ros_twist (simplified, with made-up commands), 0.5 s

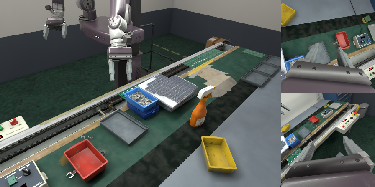R 350 -71 1093, 52 69 -50, 77 -64 -7, 94. L 340 527 1078, 35 51 -79, 88 -46 9, 60. Camera 759 1053 1474, -58 -57 -58, -72 69 4

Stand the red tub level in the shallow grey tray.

right_twist: {linear: {x: 0.000, y: -0.001, z: 0.001}, angular: {x: 0.00, y: 0.00, z: 0.00}}
right_gripper: {position: 0.094}
left_twist: {linear: {x: 0.181, y: -0.005, z: 0.008}, angular: {x: 0.41, y: -0.26, z: 0.44}}
left_gripper: {position: 0.048}
